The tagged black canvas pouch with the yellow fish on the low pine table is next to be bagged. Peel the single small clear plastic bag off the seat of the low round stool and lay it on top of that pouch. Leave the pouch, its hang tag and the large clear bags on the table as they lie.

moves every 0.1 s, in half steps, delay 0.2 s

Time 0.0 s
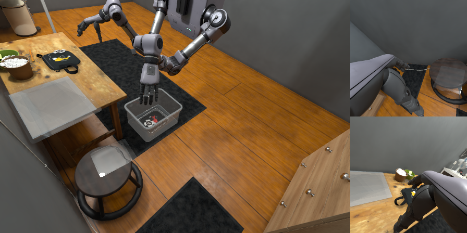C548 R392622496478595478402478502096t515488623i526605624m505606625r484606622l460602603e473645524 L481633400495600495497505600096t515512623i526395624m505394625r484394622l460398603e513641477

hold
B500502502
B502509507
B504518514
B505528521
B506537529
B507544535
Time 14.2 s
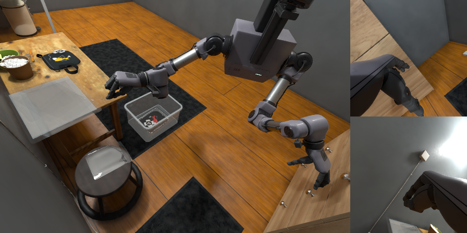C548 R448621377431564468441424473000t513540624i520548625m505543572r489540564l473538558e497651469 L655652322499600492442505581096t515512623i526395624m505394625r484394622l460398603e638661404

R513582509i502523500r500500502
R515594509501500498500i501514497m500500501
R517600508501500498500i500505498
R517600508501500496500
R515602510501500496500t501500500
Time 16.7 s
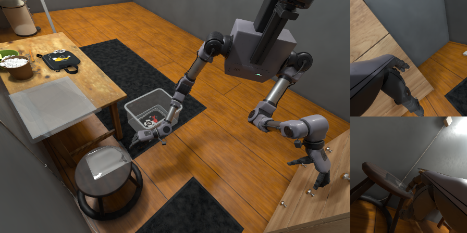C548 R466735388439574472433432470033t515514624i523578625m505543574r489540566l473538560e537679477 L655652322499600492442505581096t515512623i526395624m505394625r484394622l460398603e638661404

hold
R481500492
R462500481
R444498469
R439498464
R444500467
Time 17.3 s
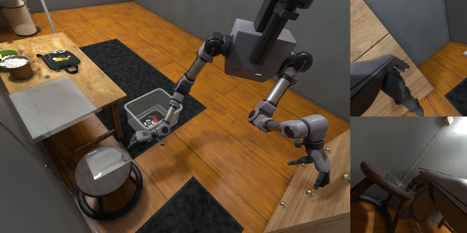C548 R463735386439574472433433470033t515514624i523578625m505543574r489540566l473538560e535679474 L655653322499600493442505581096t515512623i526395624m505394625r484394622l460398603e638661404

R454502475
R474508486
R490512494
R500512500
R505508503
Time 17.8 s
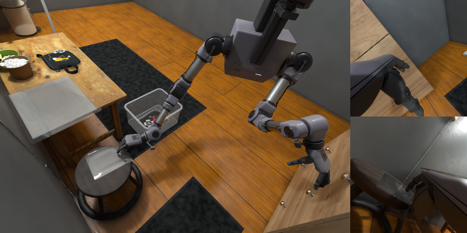C548 R449735379439574472433432470033t515514624i523578625m505543574r489540566l473538560e528675460 L655652322499600492442505581096t515512623i526395624m505394625r484394622l460398603e638661404

R513502509
R521500515
R524500519
R524500519
R521500515
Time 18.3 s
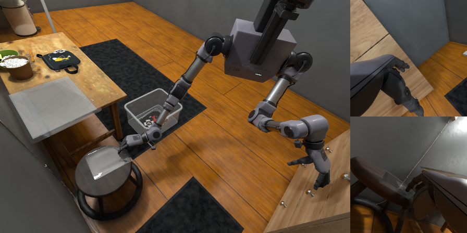C548 R452737381439574472433433470033t515514624i523578625m505543574r489540566l473538560e530676464 L655652322499600492442505581096t515512623i526395624m505394625r484394622l460398603e638661403

R515500510t500501500i500499500
R508496506496500509500t500505500i500496500
R505492505494500516500
R503492503493500520500t500504500i500496500
R503494503491500519500t500503500i500497500m500500499l500500499
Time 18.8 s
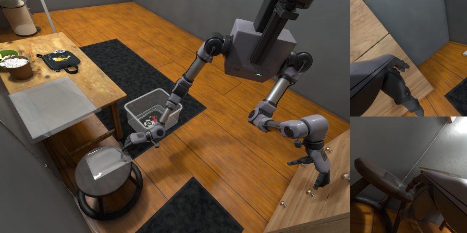C548 R456736384437572471434431470031t515515624i523577625m505543574r489540566l473538560e531677467 L655652322499600493442505581096t515512623i526395624m505394625r484394622l460398603e638661403

R501496502495498512500t500499500i500500501m500501500l500499500
R500498500t500501500i500500501m500501500l500500501
Rt500505499i499495499m500500499r500500499l500500499
Rt500501501i500499500m500499500r500500501l500501500
R498500499499502498500t500498501i500503500
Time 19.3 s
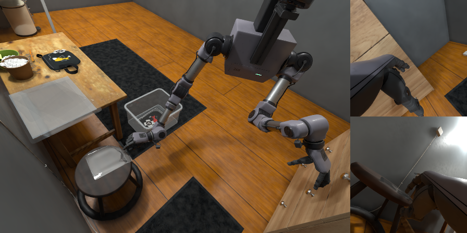C548 R457734384429562467444422474026t515518624i523574626m505544574r489540566l473537560e531677466 L655652322499600492442505581096t515512623i526395624m505394625r484394622l460398603e638661403

R489500490505502488500t500492501i501508501m500500501r500500501
R478498481510500477500t500494500
R469496477511500472500
R469498475511500472500
R478504481508500481500
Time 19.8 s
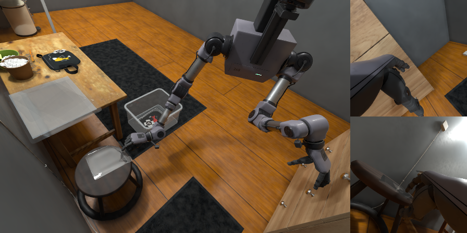C548 R454735382436571471435430470031t515515625i523578626m505543574r489540567l473538560e530676465 L655652322499600492442505581096t515512623i526395624m505394625r484394622l460398603e638661404

R491510490
R500514500
R505512503
R510506508
R518504514i500498499
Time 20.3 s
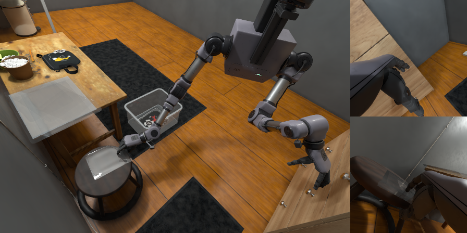C548 R450737379444579474428438468033t515514625i523579626m505544574r489540567l473538560e528675461 L655652322499600492442505581096t515512623i526395624m505394625r484394622l460398603e638661404

R525504518i500497499
R526504520i500497499
R524504519i499496500
R519502516501500502500t500502500i500497500
R511498510495500512500t500505500i499495500
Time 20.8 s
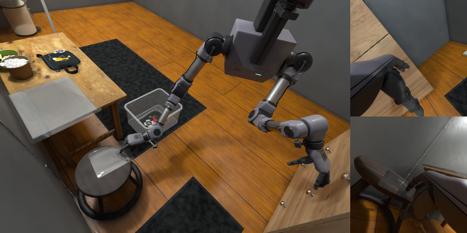C548 R455737382444579474428438468034t515514625i524581625m505544574r489540567l473538560e530677466 L655653322499600493442505581096t515512623i526395624m505394625r484394622l460398603e638661404

R505494505490500523500i500499500
R501492504487500528500t500500499i500499500
R500492500487500528500t501504499i500495499m500500499r500500499l500500499
R500496500492500519500t501500500i500499500m500500499l500499500
Rt500502500i500497500m500500501
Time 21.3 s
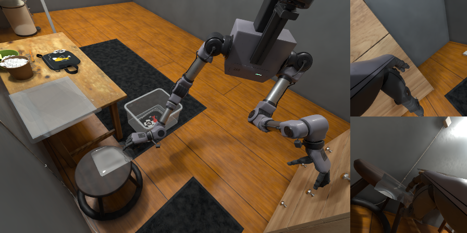C548 R457736384433568470438427472029t515518624i523579625m505544574r489540567l473538560e532677467 L655653322499600493442505581096t515512623i526395624m505394625r484394622l460398603e638661403

Rt500501500m500500501
Rt500506499i500493499m500500498r500500499l500501499
Rt500500501i500499500m500500499r500500501l500501500
Rt500501500i500498500r500500501
Rt499497501i500502501m500500501l500500501
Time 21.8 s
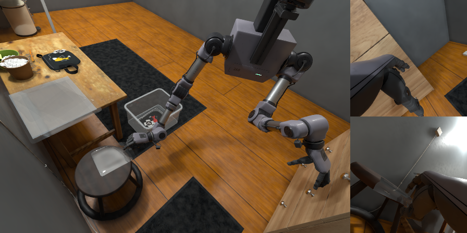C548 R457735384428561468444421475021t515522624i523572625m505544573r489540565l473538559e532677464 L655653322499600493442505581096t515512623i526395624m505394625r484394622l460398603e638661404

Rm500500501
hold
R500502500t500496500i500504500
R498504499499498498500t500494500i500506500
R493504496
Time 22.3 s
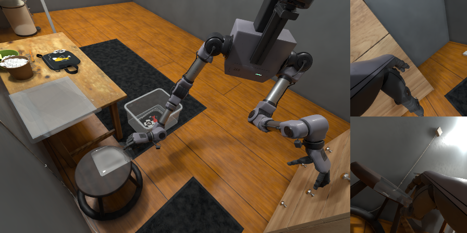C548 R457735384428561468444421475026t515519625i523574626m505543574r489540566l473538560e532677464 L655652322499600492442505581096t515512623i526395624m505394625r484394622l460398603e638661404

R486504493
R483502490
R482498486t500502500i500499500
R489498490t501506500i500496500
R497498497t500507500i499495500
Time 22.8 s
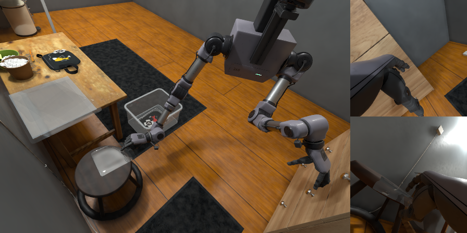C548 R454736383429562467444421474033t515513625i523579626m505543574r489540566l473538560e530676461 L655652322499600492442505581096t515512623i526395624m505394625r484394622l460398603e638661404

R505498503i499495500
R505496503t500505500i500495500
R505496503t500504500i499495500
R504496501t500505500i499495500
R504496501t500505500i499495500
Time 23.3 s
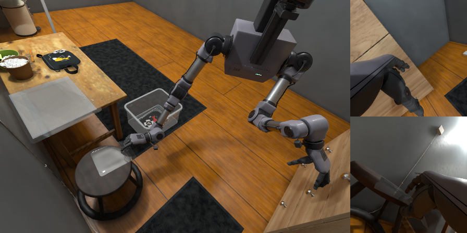C548 R453735382429562467444422474021t515522625i523571626m505543574r489540566l473538560e530676461 L655653322499600493442505581096t515512623i526395624m505394625r484394622l460398603e638661404

R506496500t500505500i499495500
R506496500t500505500i499494500
R504496501t500505500i499494500
R504496501t500505500i499494500
R504496501t500506500i499494500
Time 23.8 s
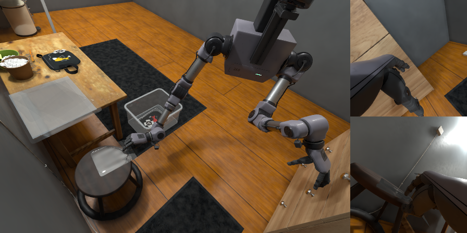C548 R455734382429562467444422474010t515529625i522564626m505543574r489540566l473538560e530676463 L655652322499600493442505581096t515512623i526395624m505394625r484394622l460398603e638661403

R505496503t500506500i499494500
R505496503t500506500i499494500
R504496501t500506500i499493500
R504496501t500506499i499493499
R504496501t500507499i499492498
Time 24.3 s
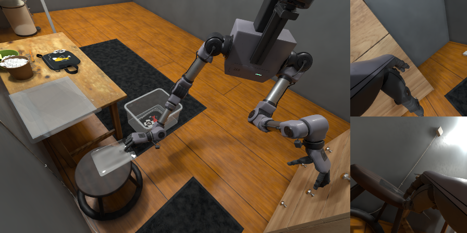C548 R456733383429562467444421474000t515537625i521555627m505543574r489540566l473538560e531677465 L655652322499600493442505581096t515512623i526395624m505394625r484394622l460398603e638661403

R504496501t500508499i500496499
R504498501t500505499i499495499
Rt501510496i499489496m500500499r500500499l500500499
Rt502516494i498482493m500500497r500500497l500500497
Rt502519493i498480491
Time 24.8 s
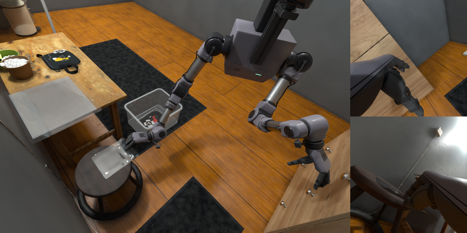C548 R457732383429562467444421474000t514539625i521554627m505543574r489540566l473538560e532677467 L655652322499600492442505581096t515512623i526395624m505394625r484394622l460398603e638661404

R501502502500500500500i498480492m500500497r500500497
Rm500500497r500500497l500500498
Rm500500497r500500497l500500498
Rt503519493m500500497r500500497l500500498
Rm500500497r500500497l500500498
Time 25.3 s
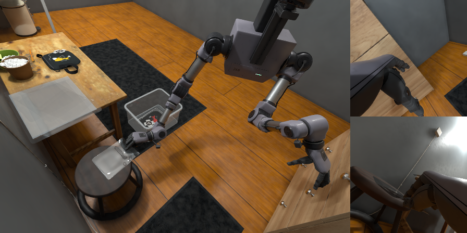C548 R457731383429561466444421475000t514538625i521552626m505544570r489540562l473538556e532677467 L655652322499600492442505581096t515512623i526395624m505394625r484394622l460398603e638661404

Rm500500497l500501498
Rm500500497r500501497l500501498
R502504501m500500497l500501498
R499490498m500501498l500501498
R494474493r500501499
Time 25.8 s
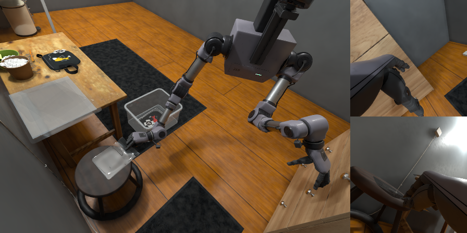C548 R457731383429561466444421475000t514538625i521552626m505544565r488541557l473539553e532677467 L655652322499600492442505581096t515512623i526395624m505394625r484394622l460398603e638661404

R488456487m500501499r500502499l500501499
R483440482
R480432480
R482432480
R485436481
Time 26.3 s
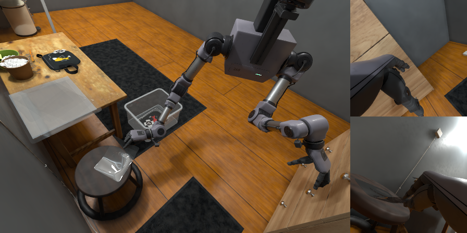C548 R453719379429562467444421474000t512539625i521550625m505545563r488543556l472540551e529676470 L655652322499600492442505581096t515512623i526395624m505394625r484394622l460398603e638661403

R485434483
R486434485
R488432485
R491430488
R493426489
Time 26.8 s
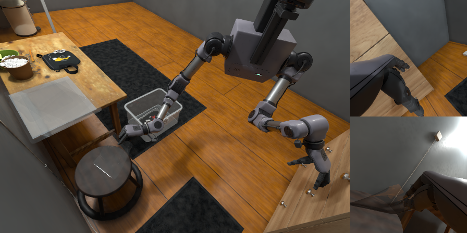C548 R450703375429562467444422474000t512539625i521550625m505545563r488543556l472540551e526675471 L655652322499600492442505581096t515512623i526395624m505394625r484394622l460398603e638661403

R494418493502502499500
R495408495
R497402497
R500400500
R503400503500500500500
